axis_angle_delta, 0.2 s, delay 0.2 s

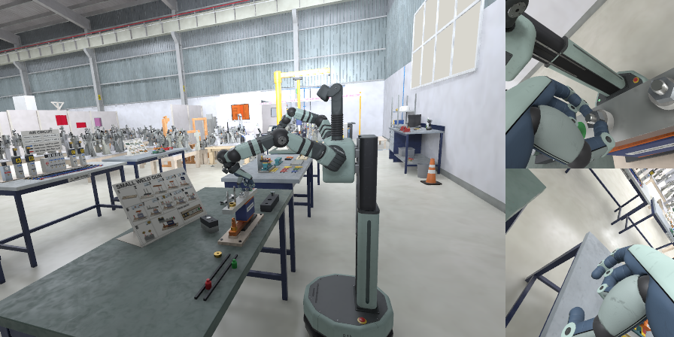R 510 -411 313, 0 0 -100, 98 -20 0, 26, tips 13 13 91, 13 66 91, 5 37 62, -8 34 55. L 479 371 164, 1 0 -100, 92 38 1, 4, tips 20 -28 91, 15 -52 92, 5 -38 53, -8 -36 47. Base. Camera 54 1549 518, 31 -93 -19, -95 -30 -6

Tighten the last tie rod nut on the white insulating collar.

right position: 0.0 0.2 0.1; rotation: -0.95 -0.30 -0.01 0.1; gripper: 2.6; thumb: 0.0 0.0 0.0; index: 0.0 0.0 0.0; middle: 0.0 0.0 0.0; ring: 0.0 0.0 0.0
left position: -0.1 0.4 0.0; rotation: 0.76 0.64 0.12 0.5; gripper: 0.4; thumb: 0.0 0.1 0.0; middle: 0.0 0.0 0.0; ring: 0.0 0.0 0.0
base: 0.0 0.0 0.0
